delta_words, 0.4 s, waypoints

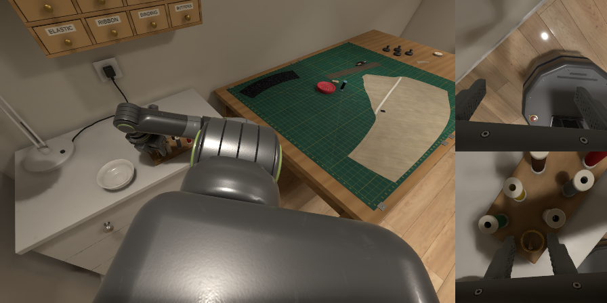R -258 558 470, 6 97 25, 97 1 -26, 39. L -309 763 -261, 0 100 0, 18 0 98, 110. Camera 1464, 0 77 64, 100 0 0

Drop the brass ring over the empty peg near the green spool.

R right 12 up 70 near 40 tipnear 5 cw 3 tipleft 5 open 38 L right 0 tipaway 0
